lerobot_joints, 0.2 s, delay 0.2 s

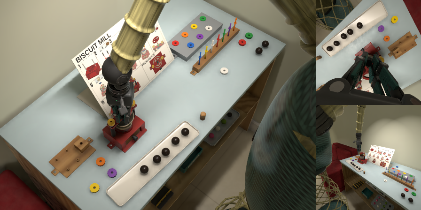R joints 132 -7 29 111 -40 -28 122, 638 66 1010, 0 1 -100, 87 50 0, 15. Torso joints 791. Base. Camera 146 552 2062, 33 -46 -83, -81 -58 0
{"j1.pos": 131.8, "j2.pos": -6.7, "j3.pos": 29.4, "j4.pos": 111.3, "j5.pos": -40.3, "j6.pos": -27.6, "j7.pos": 121.7, "grip.pos": 14, "t1.pos": 791.1, "forward.pos": 0.0, "left.pos": 0.0, "turn_left.pos": 0.0}

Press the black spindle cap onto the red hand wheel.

{"j1.pos": 132.6, "j2.pos": -7.2, "j3.pos": 26.7, "j4.pos": 109.9, "j5.pos": -34.0, "j6.pos": -27.4, "j7.pos": 131.2, "grip.pos": 0, "t1.pos": 791.5, "forward.pos": 0.0, "left.pos": 0.0, "turn_left.pos": 0.0}
